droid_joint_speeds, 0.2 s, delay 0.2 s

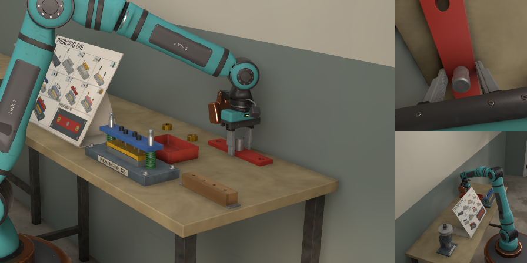R joints 40 15 99 0 66 -120, 613 -469 13, 0 0 -100, -98 18 0, 50. Base. Camera -795 -1626 590, 70 66 -28, 69 -72 3

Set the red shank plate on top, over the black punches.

[0.01, -0.12, -0.10, 0.00, 0.22, -0.01, 0.64, 0.000, 0.000, 0.00]
